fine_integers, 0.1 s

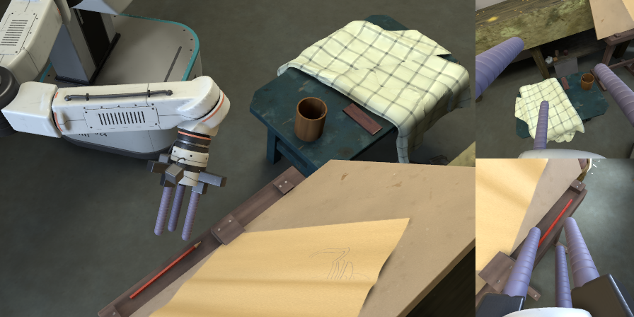R 492 -725 642, -5 -81 -59, -66 -42 63, 42. L 624 81 858, 66 -68 -31, -71 -70 2, 116. Camera 723 -1061 1463, -15 53 -83, 97 25 -2
49153,-72483,64186,20706,-8054,3429,4243,62353,8086,85839,20549,-8413,14822,11600

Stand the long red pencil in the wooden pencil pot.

49163,-73201,63627,20550,-7793,3337,4243,62347,8089,85845,20537,-8407,14836,11600
